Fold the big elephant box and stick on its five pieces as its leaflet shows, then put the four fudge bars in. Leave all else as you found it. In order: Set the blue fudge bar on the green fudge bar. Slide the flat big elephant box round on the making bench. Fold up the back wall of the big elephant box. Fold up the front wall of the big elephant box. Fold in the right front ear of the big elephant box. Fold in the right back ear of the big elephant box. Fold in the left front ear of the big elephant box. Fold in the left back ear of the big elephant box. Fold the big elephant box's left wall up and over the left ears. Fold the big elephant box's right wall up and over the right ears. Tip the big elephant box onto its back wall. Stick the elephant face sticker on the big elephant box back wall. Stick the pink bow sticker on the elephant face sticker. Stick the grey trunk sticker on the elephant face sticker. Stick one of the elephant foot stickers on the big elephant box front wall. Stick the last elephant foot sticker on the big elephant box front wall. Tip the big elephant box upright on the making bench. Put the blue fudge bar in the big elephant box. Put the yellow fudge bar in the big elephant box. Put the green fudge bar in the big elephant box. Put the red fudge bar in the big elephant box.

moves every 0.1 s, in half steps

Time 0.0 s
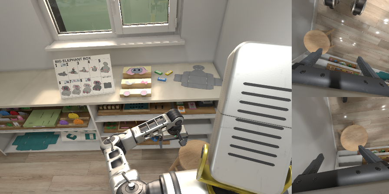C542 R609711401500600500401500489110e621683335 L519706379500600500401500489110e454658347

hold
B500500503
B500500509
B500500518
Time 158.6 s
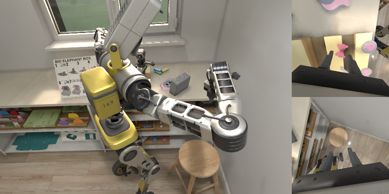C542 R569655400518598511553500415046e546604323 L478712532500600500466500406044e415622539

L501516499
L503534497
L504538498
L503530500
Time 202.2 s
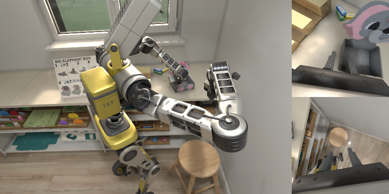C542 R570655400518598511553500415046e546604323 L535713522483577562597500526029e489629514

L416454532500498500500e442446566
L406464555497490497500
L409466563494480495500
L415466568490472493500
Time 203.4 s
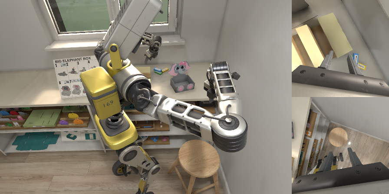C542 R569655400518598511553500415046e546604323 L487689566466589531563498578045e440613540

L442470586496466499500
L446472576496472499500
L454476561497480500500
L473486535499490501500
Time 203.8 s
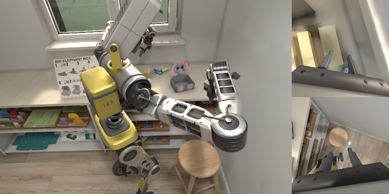C542 R569655400518598511553500415046e546604323 L476683582461590519545500589045e435613541

hold
hold
hold
B500500499
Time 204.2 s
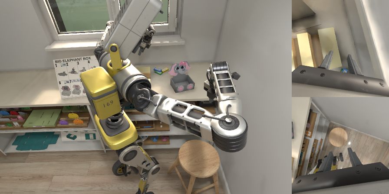C542 R569655400518598511553500415046e546604323 L475682583460590519544500590045e435613541

B500500489
L500500500 B500500472
R500500497 B500500454
L504498498 B500500445
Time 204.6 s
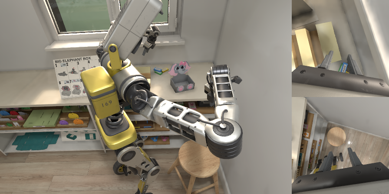C542 R569655394518598510548500412046e539604316 L484682582462590521549500587045e444613542

B500500445
R500500500 B500500454
B500500470
L497502500
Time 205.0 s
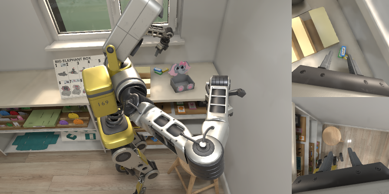C542 R564655375520598507534500406046e525604305 L510682574465590527562500579045e462613541

R500500503 L496502502
hold
hold
hold
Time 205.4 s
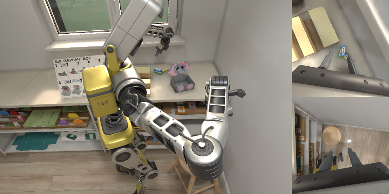C542 R564655376520598507534500406046e525604305 L510682575465590527562500579045e462613541

L500500500
R500506500e500506500 L500506500e500506500
R500520500e500520500 L500520500e500520500
R500536500e500536500 L500536500e500536500
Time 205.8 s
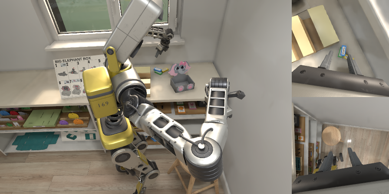C542 R564657375520598507534500406046e525605305 L510684575465590527562500579045e462615541

R500548500e500544500 L500548500e500544500
R500552500e500546500 L500554500e503546500
R500550500e500546500 L500550500e503546500
R500548500e500546500 L500548500e500548500
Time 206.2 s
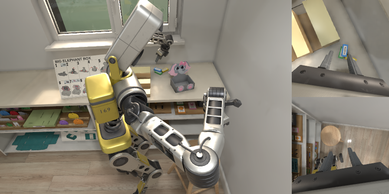C542 R564669375519598507534500406046e525615305 L510696575465590527562500579045e462625541

R500544500e500546500 L500544500e500546500
R500542500e500546500 L500542500e500544500
R500544500e500546500 L500542500e500544500
R500538500e500544500 L500538500e499544501
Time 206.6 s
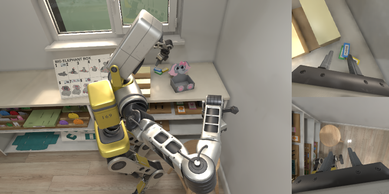C542 R564679375520598507534500406046e525625305 L510706575465590527562500579045e462635541

R500524500e500534500 L500526500e497534500
hold
hold
hold
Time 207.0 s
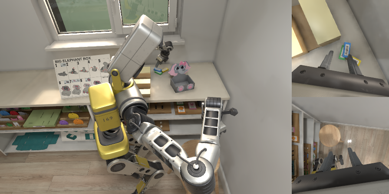C542 R564680375520598507534500406046e525629305 L510708575465590527562500579045e462639541

hold
R500502500
R500502500 L500504506
L499516518500496500500
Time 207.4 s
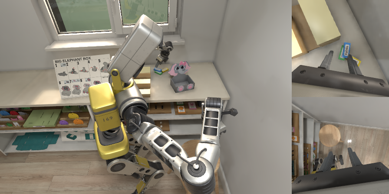C542 R564681375520598507534500406046e525629305 L510708575465590527561500579045e462639541

L498530531500494500500
L499540540500492500500
L500544541500492500500
L500548530
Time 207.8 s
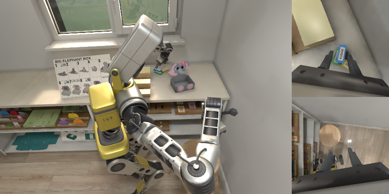C542 R564681375520598507534500406046e525629305 L509717584463590525557501582045e468643540

L499550516501498499500
L500546506
L500536503
L501518501
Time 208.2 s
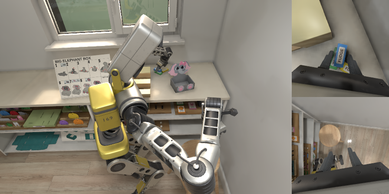C542 R564681375520598507534500406046e525629305 L509726585464590525556500583045e471648539

L500504500
hold
L500500500500500500482
hold
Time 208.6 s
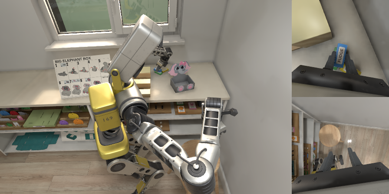C542 R564681375520598507534500406046e525629305 L509726585464590525556500583029e471649539

hold
hold
L500500500500500500497
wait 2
L503470500
L506440497
L514414491
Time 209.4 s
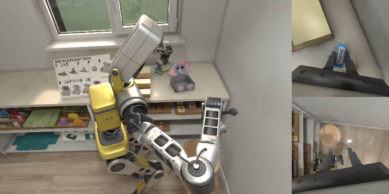C542 R564681376520598507534500406046e525629305 L510720585464590525556500583029e470646539

L522406485500502500500
L533404476499508499500
L540410466497512500500
L546418456499516501500
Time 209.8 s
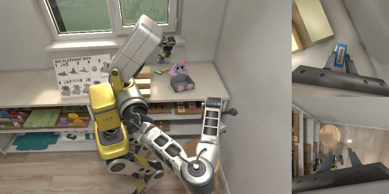C542 R564681375520598507534500406046e525629305 L515702581466590526559500580029e469637539

L550424448500518500500e517460488
L553434440499520499500
L555442434499520499500
L561452428499520499500
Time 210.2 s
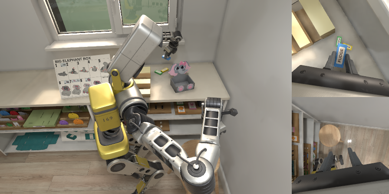C542 R564681375520598507534500406046e525629305 L528685567470591530571500570029e473630536

L564458425500522500500
L563466423500522500500
L565474421499522499500
L565488418500522500500
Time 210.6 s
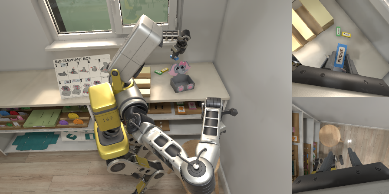C542 R564681375520598507534500406046e525629305 L541678551476591534582500558029e482626531

L566500420500522500500
L565520424500522500500
L561540434500522500500
L551568454501522501500
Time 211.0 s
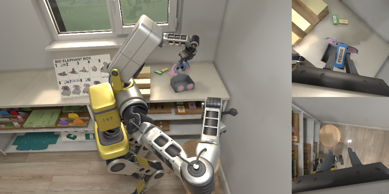C542 R564681375520598507534500406046e525629305 L555681535482591538590500544029e494628523

L537588474501520501500e530534479
L521602492500518500500
L511602502501516499500
L505594507503514500500
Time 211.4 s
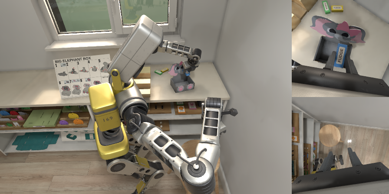C542 R564681375520598507534500406046e525629305 L560699532486590541595500532029e498636520

L502580504501512501500
L500546503500506500500
hold
L500500500
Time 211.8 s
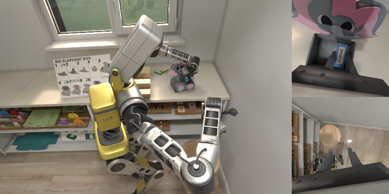C542 R564681376520598507534500406046e525629305 L561712533488590542597500526029e499642520

hold
hold
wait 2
L500520500
L499544499
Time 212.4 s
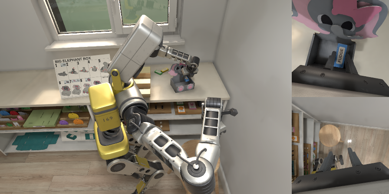C542 R564681375520598507534500406046e525629305 L561714533489590542597500526029e499642520

L499560499
L500562500
L500554500
L500540500
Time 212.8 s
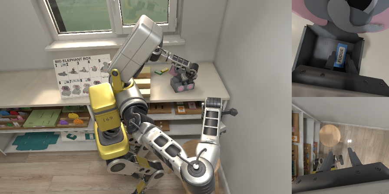C542 R564681375520598507534500406046e525629305 L561725532488590542597500526029e501649518

L501520499
L500508500500500500510
hold
hold
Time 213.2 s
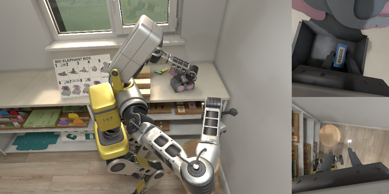C542 R564681375520598507534500406046e525629305 L561729532488590542597500526039e501651517

hold
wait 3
L500470500500500500503
L500440500
L500414500
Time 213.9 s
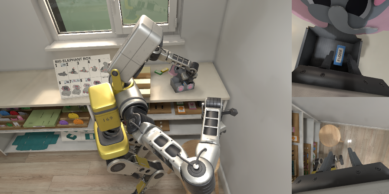C542 R564681375520598507534500406046e525629305 L561721532488590542597500526042e500647519

L499402501
L499394507
L498394511e483442509
L492396520500502500500e482444511
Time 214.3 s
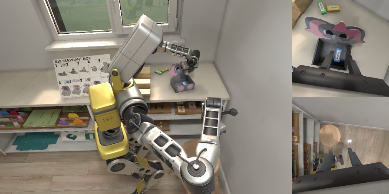C542 R564681375520598507534500406046e525629305 L560701534489590542597500526042e497636522

L488400530499506501500e469450515
L481410545496518502500
L472422556494534500500
L460450569492544500500
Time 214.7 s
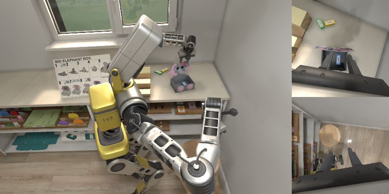C542 R564681375519598507534500406046e525629305 L556682543494591541599501513042e488627527

L451476580492550500500
L445504583494556500500
L444522581497558500503
L445538577500560497500
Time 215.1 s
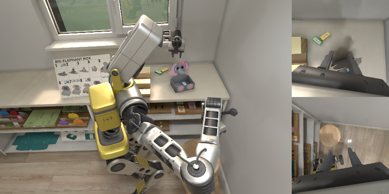C542 R564681375519598507534500406046e525629305 L544682562512593535595500468045e468629538

L446548573500560497500
L447556569503558497500
L452562567506554497500
L456566563507550495500
